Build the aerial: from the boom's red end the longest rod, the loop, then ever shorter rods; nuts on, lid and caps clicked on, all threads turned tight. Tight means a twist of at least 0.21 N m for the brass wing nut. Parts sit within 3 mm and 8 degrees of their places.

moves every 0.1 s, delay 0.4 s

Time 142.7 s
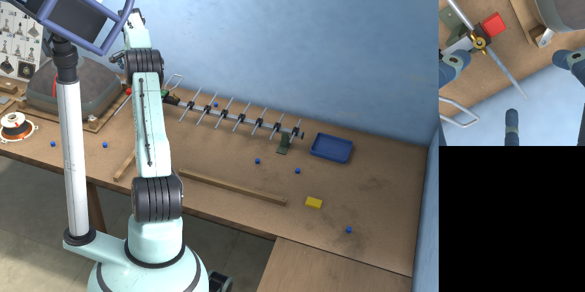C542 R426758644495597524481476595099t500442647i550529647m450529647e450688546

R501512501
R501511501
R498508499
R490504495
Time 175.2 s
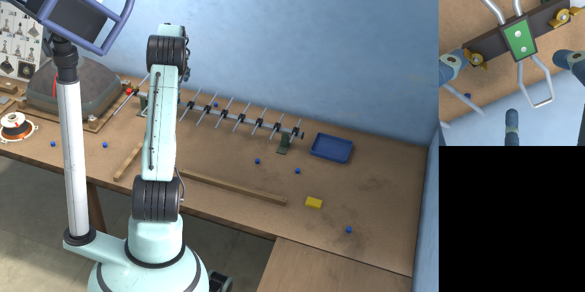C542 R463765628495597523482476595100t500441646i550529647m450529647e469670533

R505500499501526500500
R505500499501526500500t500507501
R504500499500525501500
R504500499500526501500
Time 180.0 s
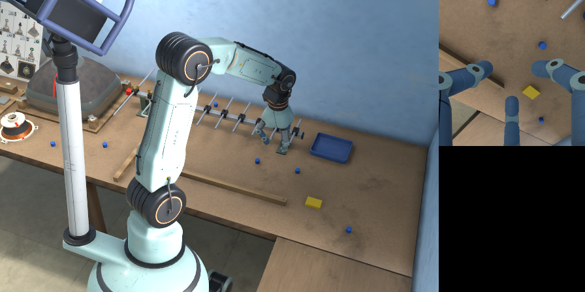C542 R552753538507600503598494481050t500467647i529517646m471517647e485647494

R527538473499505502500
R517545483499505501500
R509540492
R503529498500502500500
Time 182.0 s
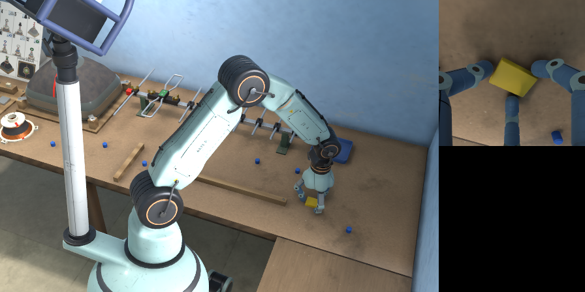C542 R579790511500600500593500462050t500467647i529517646m472517646e519666498

R499504501t500506500i495497500m505497500
Rt500506500i495497500
Ri495497500m505497500
R500504500t500506500i495497500m505497500
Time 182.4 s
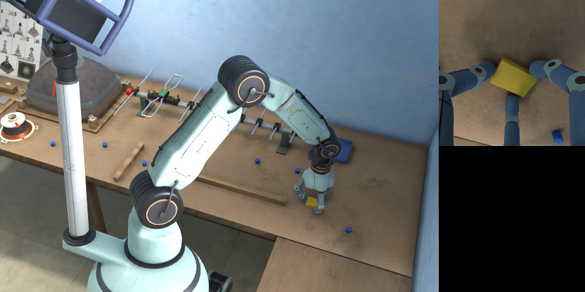C542 R579790511500600499592499462044t500472647i527515647m473516647e518666498

Rt500503499i497498499m503498499
Rt500506497i493496497m507496497
Rt500508496i489493495m511494495
R500498500t500509496i488493495m512494495
R499487500
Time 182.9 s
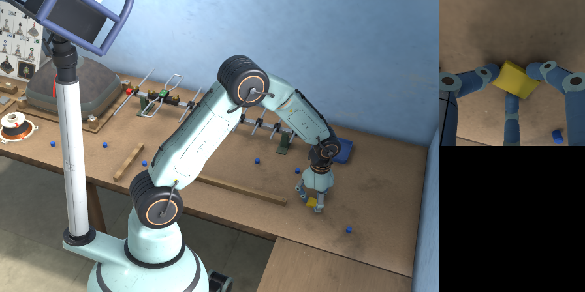C542 R579790511500600500592500462036t500476647i523514647m476514647e518666498

R500471500500498500500
R500456500500495500500
R497448502500493500500
R493443506500490500500
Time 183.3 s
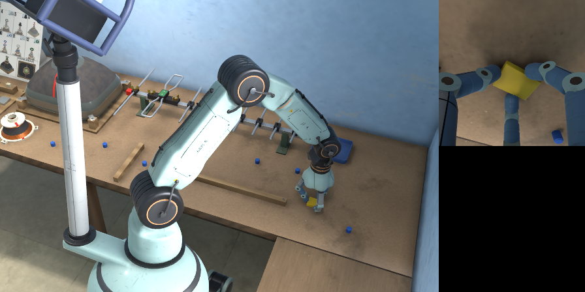C542 R579788511500600500592500462033t500478646i522512646m477513646e517664498

R483446514500488500500
R472456524500488501500
R463471532500487501500
R457485538500485501500
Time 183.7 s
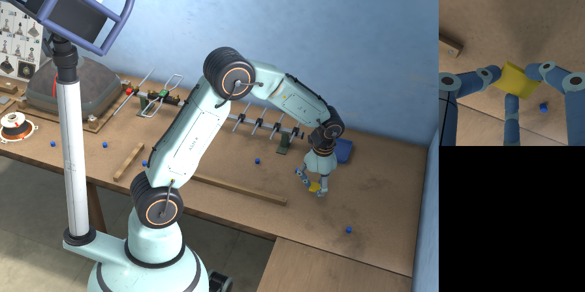C542 R578769512501600500595499470033t500478646i522512646m477513646e509658495

R454495540500485501500
R453499541500484500500i488495495
R453501541500483500500
R453501541500483501500
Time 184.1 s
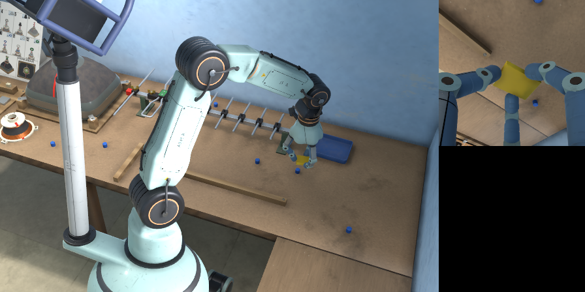C542 R562752525500600500600500492033t500478646i522512646m477513646e491649493

R452501542501483501500
R452501541501482501500
R453500541500482501500
R453500542500482501500
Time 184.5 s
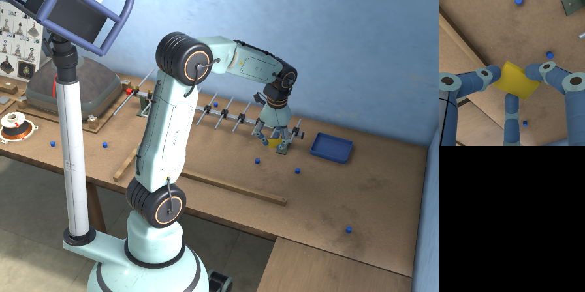C542 R544752541501600499599499515033t500478646i522513646m477513646e484647494

R454501541501482501500
R453501541501482501500
R453501542501482501500
R453501542501482501500
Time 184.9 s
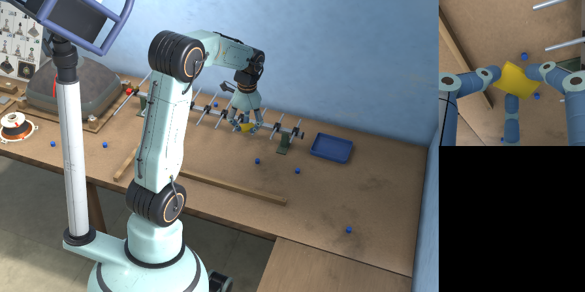C542 R521752562501600499590500544033t500478646i522513646m477513646e479647497

R453501541500483501500
R453501541500484501500
R454501541501485501500t500507498m512496496
R453500542501485501500
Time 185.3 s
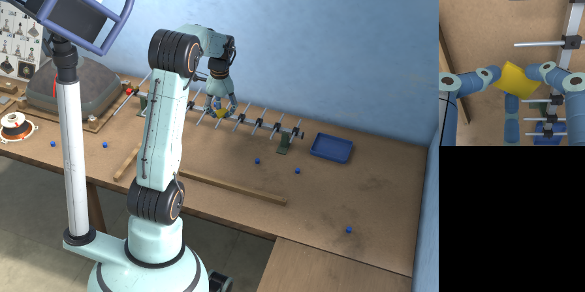C542 R502752578501600500577500564033t500478646i522513646m477513646e478649502

R453500541500486501500
R454501541500487500500
R454504541501488500500
R455507539501490501500
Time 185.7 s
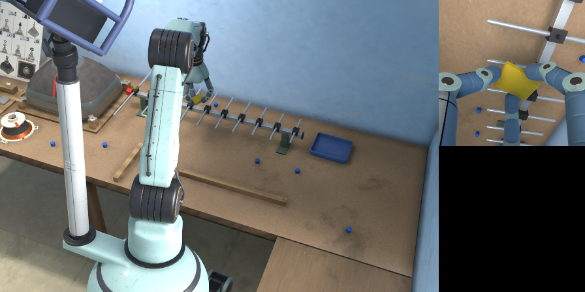C542 R479752598500600499556500583033t500478646i522513646m477513646e473657517

R463512531501493501500
R479519519501496501500
R491517509501497501500
R497508503i487496495
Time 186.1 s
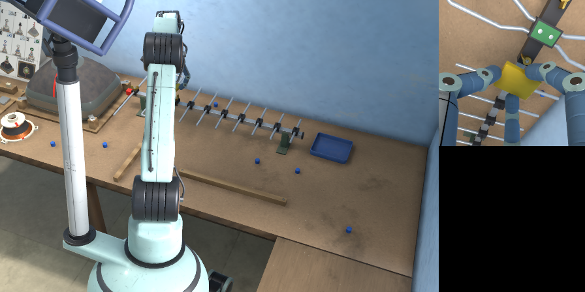C542 R461753614501600499542500591033t500478646i522513646m477514646e468665528

R500502500500500500500
hold
hold
R500501499501500500500
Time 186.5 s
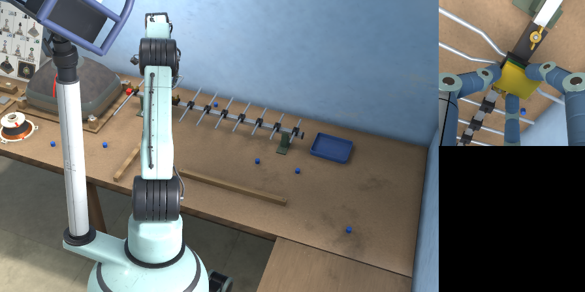C542 R452760621500600500536500593033t500478646i522513646m477514646e462675537

R499503499501499500500
R499505499501498500500
R499506499500498500500
R500505499500498499500
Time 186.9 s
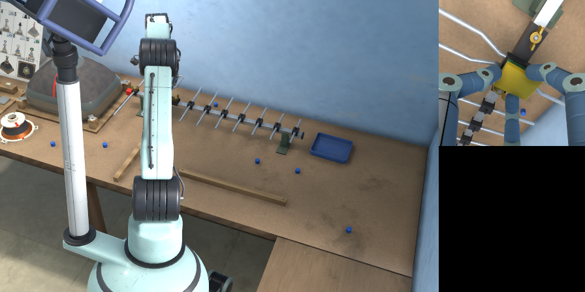C542 R452760621500600500536500593033t500478646i522514646m477514646e462675537

R500505499
R500505499
R500506500
R500506500
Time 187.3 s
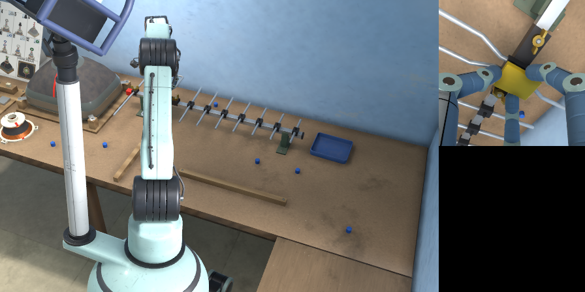C542 R452762621500600501534499594033t500478646i522514646m477514646e462674537

R500505500
R500503500
R500500500
hold
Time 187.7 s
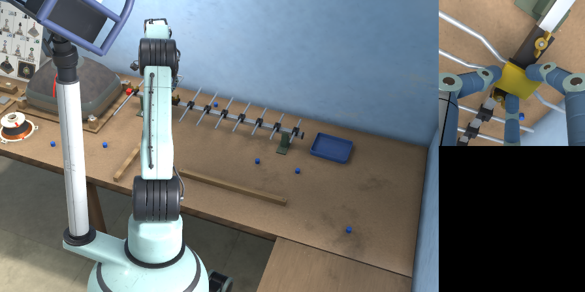C542 R452764620501600501533499594033t500478646i522514646m477514646e462675537

hold
hold
Rt500506498i488495496m513496495
hold
hold
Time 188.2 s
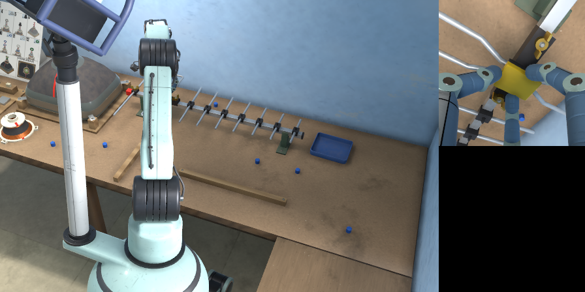C542 R452765620501600501533499594033t500478646i522514646m477514646e462675538

hold
R500501501500499500500
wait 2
R500501501
hold
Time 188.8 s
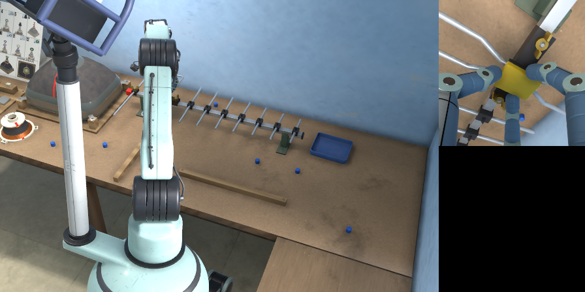C542 R452765620501600501533499594033t500479646i522514646m477514646e462675538

R499501500
Ri486494494
R500501499
hold
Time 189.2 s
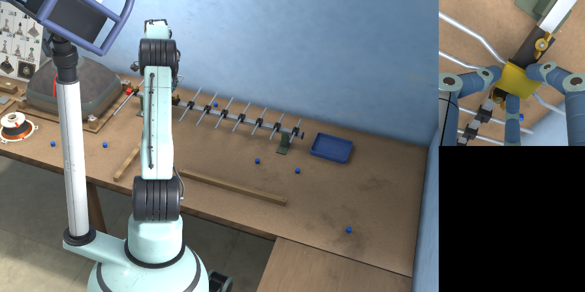C542 R452765621501600501532499595033t500479646i522514646m477514646e462675538

R500501500i487495495
R500501501
hold
R500501500
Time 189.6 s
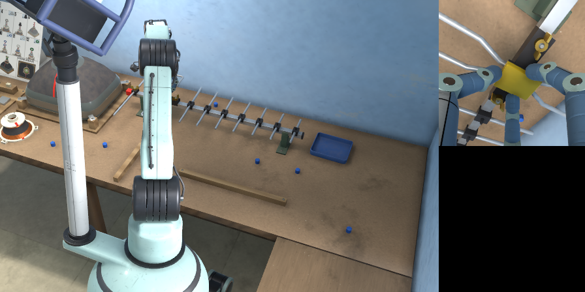C542 R452765620501600501532499595033t500479646i522514646m478514646e462675538

hold
R500501500
Rt500505498i488496496m512496496
Rt500502499i494498498m506498498
Rt500499500i501500500m499500500
Rt500498500i502501500m498501500
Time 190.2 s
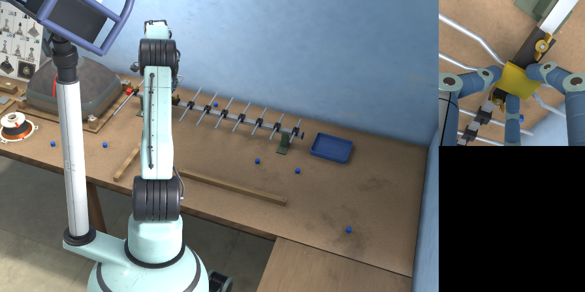C542 R452765621501600501532499595036t500477646i523514647m476515646e462675538

Rt500496500i503502500m496502500
Rt500491500i505503500m494503500
Ri505503500
Ri502501500m499500500
hold
R500499500
R500498500
R500493501i500499500
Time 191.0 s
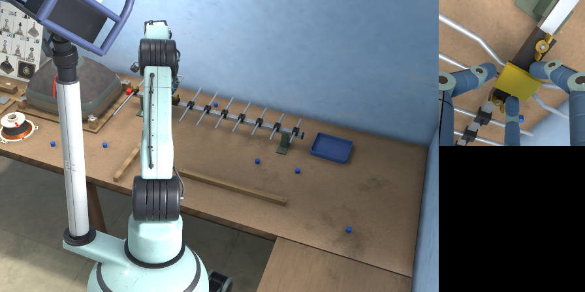C542 R452766621501600501532499595049t500469646i528517647m471517646e462675538

R501486502
R503487508
R506494516500499501500
R507501520
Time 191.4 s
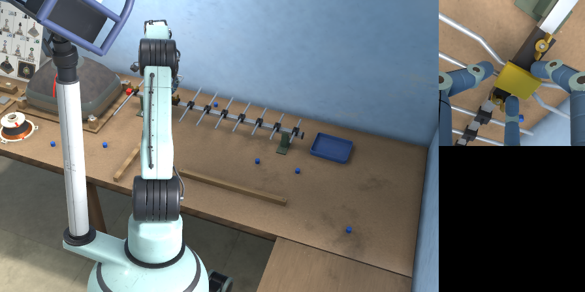C542 R452764621501600501532499595048t500468646i528517647m472516646e462675538

R507505519499500500500
R505507513
R502509506
R500510501
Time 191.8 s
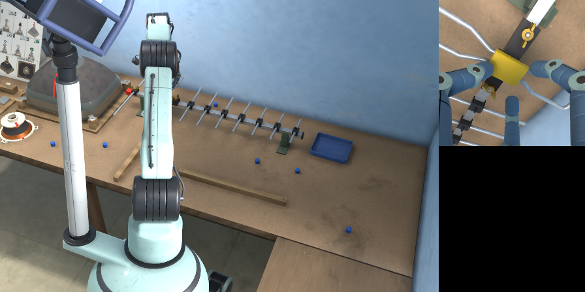C542 R453761625500600501532499595048t500468646i528516647m472516646e462677540

R500511500
R500513501t500499501
Rt500498502
R500511502501500500500
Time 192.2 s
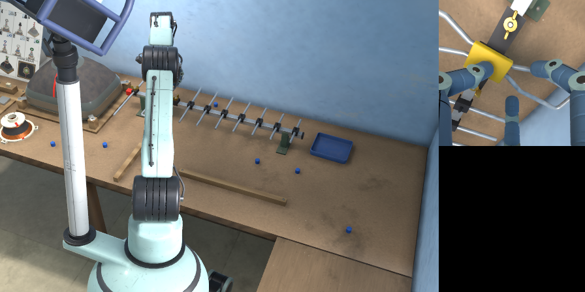C542 R455763630500600500532500595047t500469646i528516647m472516646e463685545

Rt500497503
Rt500496503i499500500
R500504502t500508502i491495500m508495500
R500495501t500501500i495497499m504497499
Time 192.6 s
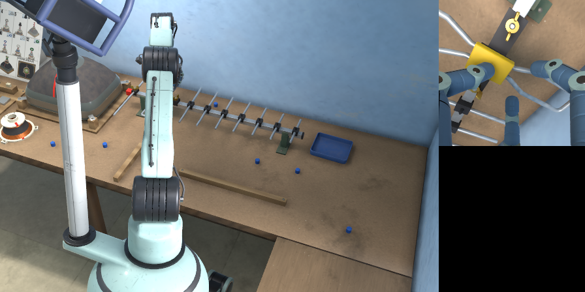C542 R455764630499600499532501595047t500470645i528516647m472516646e463686545

R494485498502499499500t500506498i491495497m509495497
R485476492502497499500t500509496i488493495m512493495
R472479484501495500500
R458489477500493500500t500501502i501500503m499500503
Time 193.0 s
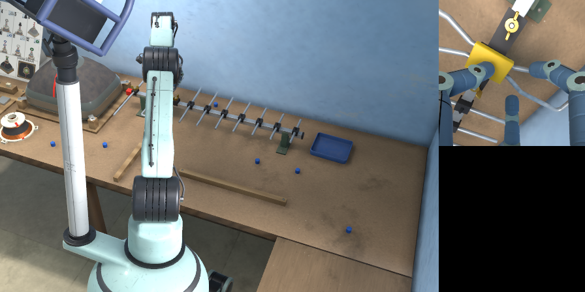C542 R455763630499600499532502595038t500473647i523513647m477514646e463685545

R450496474500491500500t500499503i505503504m495503504
R448499473500489500500t500497502i503502502m497502503
R448500472500488500500t500504499i494497498m506497498
R448500472500488500500t500500501i501501500m499501500
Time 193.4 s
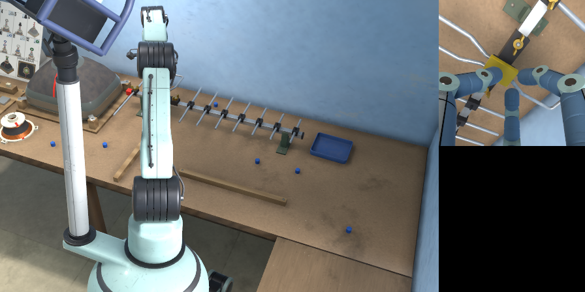C542 R446755625500600500526500596017t500480643i513507642m487508642e460679541

R448499472500487501500t500500501m498501501
R448500472499486501500
R449500473499486500500
R449500473500486500500
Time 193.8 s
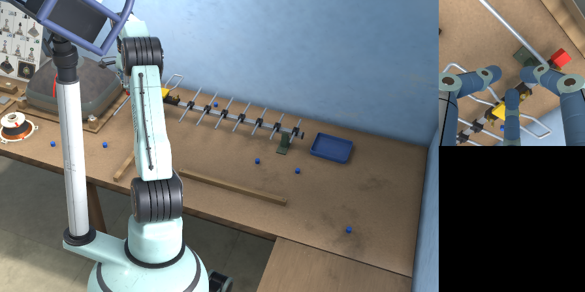C542 R423755613500600501510499600021t500479646i515509645m485509645e452671534

R449500472500487501500
R448500471500487501500
R448501472499487500500
R448502473499487500500
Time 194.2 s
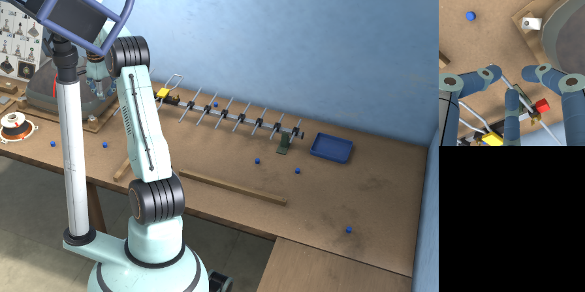C542 R397755599500600501486500599027t500478647i518511646m482511646e441668527

R451509475500488501500
R454520475500489501500
R462532480500490501500
R474544487500491500500
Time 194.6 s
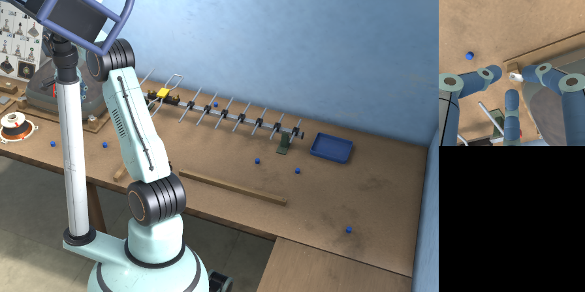C542 R377755588501600500469500595027t500478647i518511646m482511646e434669525

R486544493500493500500
R494534497500496501500
R499519499500498501500
R500508500
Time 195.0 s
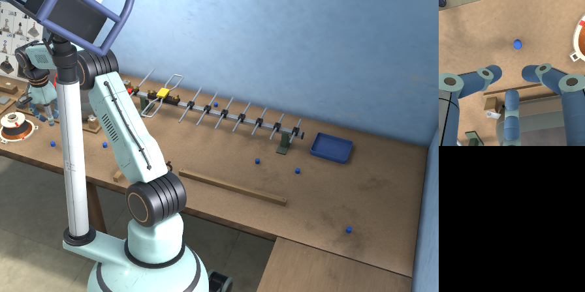C542 R357769578500600500452500588027t500478647i519511646m482511646e420676524

hold
hold
R500502501
R500512503
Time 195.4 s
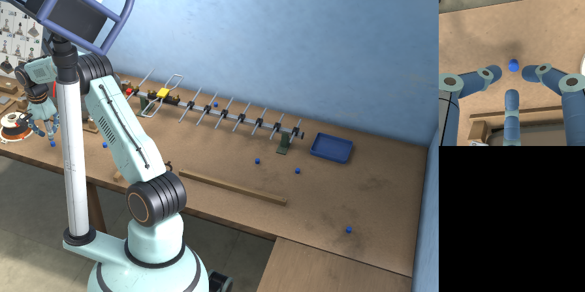C542 R356779577500600500448500586027t500478647i519511646m482511646e417680526

R500523505
R500526504
R500522502
R501513501
hold
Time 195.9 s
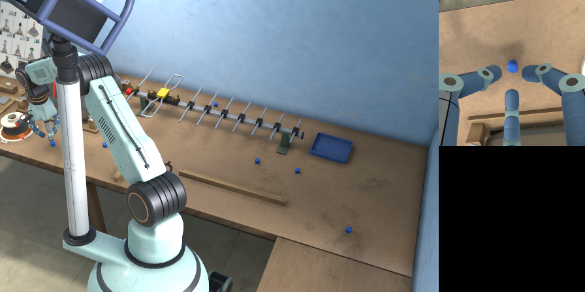C542 R356781577500600500448500586027t500478647i519511646m482511646e417681527

hold
hold
Rt500506500i497498501m504498500
hold
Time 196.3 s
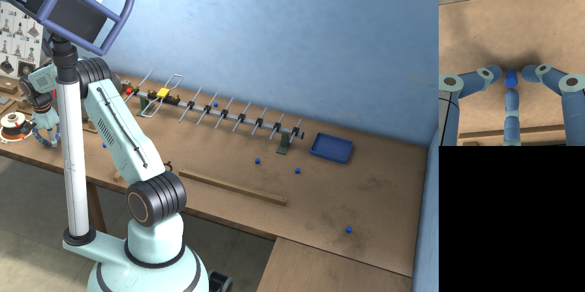C542 R356790579500600500448500586027t500478647i519511646m482511646e415686529

Rt500506500i496498500m504497500
Rt500506500i495497500m504497500
Rt500506500i495497500m504497500
Rt500506500i495497500m505498500
Rt500502499i497498499m503499499
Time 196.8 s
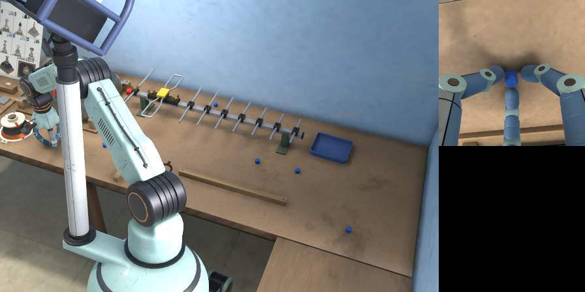C542 R356790579500600500448500586020t500483647i517510647m484509647e415686529

Rt500506496i492495495m508496495
Rt500509494i487492492m513492492
Rt500511494i485492491m514492492
R500495500
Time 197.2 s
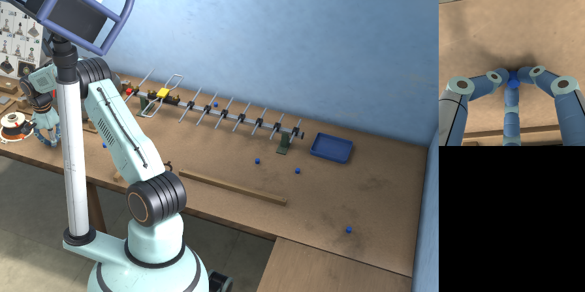C542 R356790579500600500448500586012t500488648i513508648m487508648e415686529

R500484500
R500472500500501500500
R501461500500503500500
R507453501500506500500
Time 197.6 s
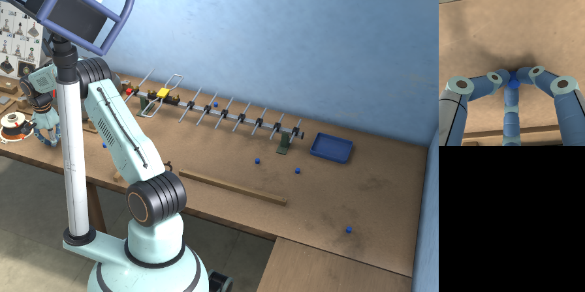C542 R356790579500600500448500586010t500489646i513507647m488506646e415685529

R517449504500508500500
R530454508500510500500
R543466512499511500500
R551480514499512500500
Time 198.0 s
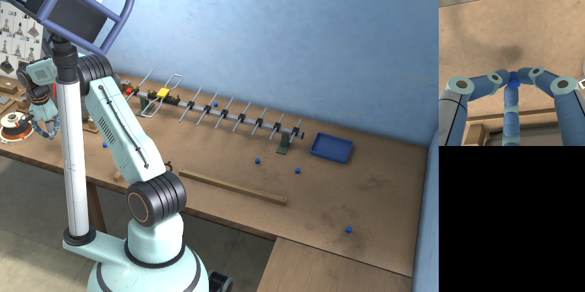C542 R356776579500600500451500587010t500489646i512507647m488506646e419678525

R556492516500513499500t500509495m514495492
R558498516500514499500
R558500516500514500500
R558500516500514500500
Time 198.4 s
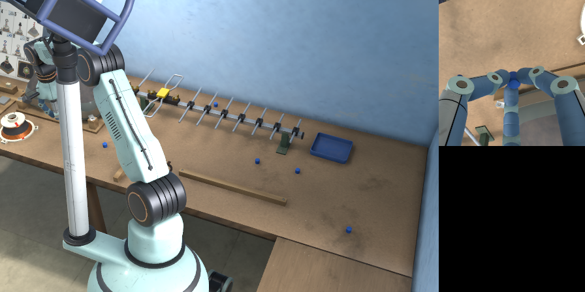C542 R371758583499600500465500594010t500489646i512507647m488506646e432668523

R558500516500514499500
R558501516500515499500
R558501516500515499500
R557500516500514499500
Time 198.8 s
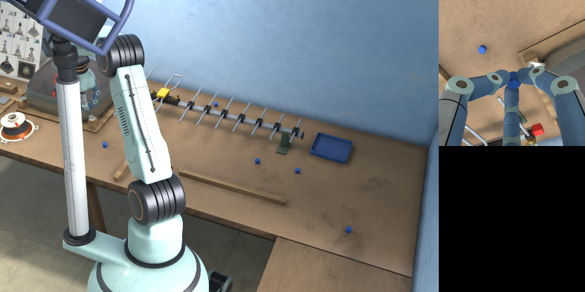C542 R394757589499600500483499599010t500489646i513507647m488507646e442663522

R557500516500514500500
R558500516500514500500
R558500517500513499500
R557500516500512499500
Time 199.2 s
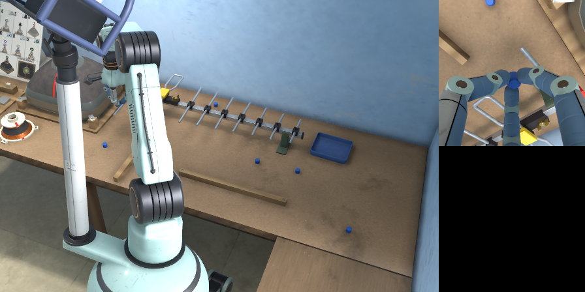C542 R423757597499600500509500600010t500489646i513507647m488507646e456661522

R557501516500511499500
R557503516500510499500
R555507516500509499500
R544512513500507499500
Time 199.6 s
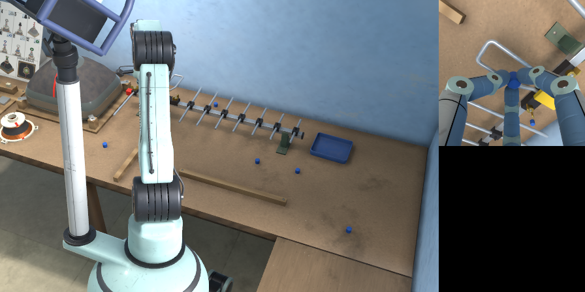C542 R449757604499600500529500596010t500489646i513507647m488507646e465662525

R527517508500504500500
R511515503501502500500
R503507501
R500502500500500499500
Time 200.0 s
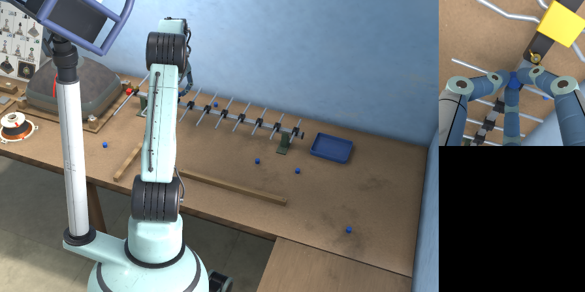C542 R471759610499600500542500591010t500489646i513507647m488507646e471666528

hold
Rt500508496i485492491m514495493
R499500499
R499500497
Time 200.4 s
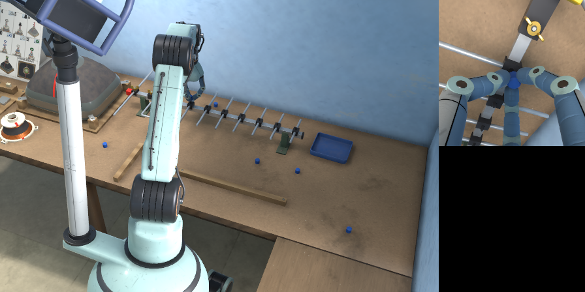C542 R478764613499600500545500589010t500489646i513507647m488507646e474669532

R499502497
R499504499
R500505500
R500506500
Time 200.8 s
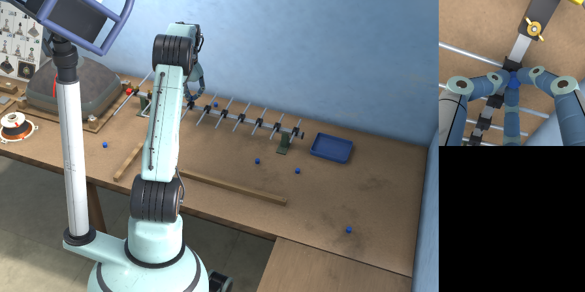C542 R478764612500600500545500589010t500489646i513507647m488507646e473668531

R500505500
R500503500
hold
hold
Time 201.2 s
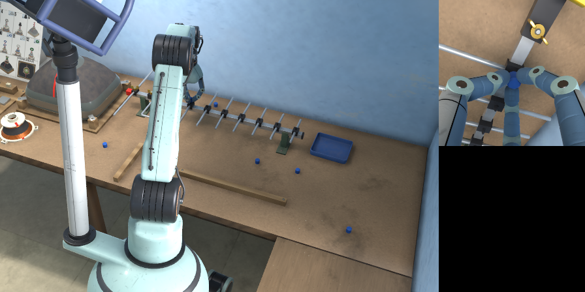C542 R478766612500600500545500589010t500489646i513507647m488507646e473669532

Rt500506497i487494493m511496494
Rt500502499i495498498m504498498
Rt500499500i501500500m499500500
Rt500497500i503501500m498501500
Rt500495500i504502500m496503500
Rt500491500i506504500m493505500
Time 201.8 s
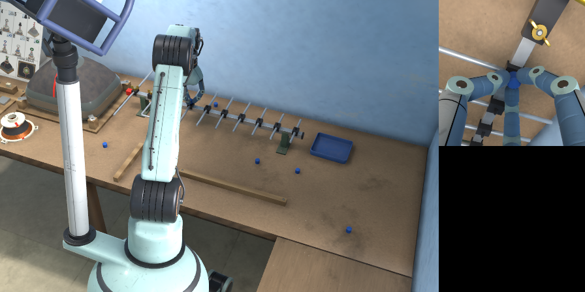C542 R478767612500600500545500589010t500489646i513507647m488507646e473669532

Ri504503500m495503500
hold
hold
R500499500
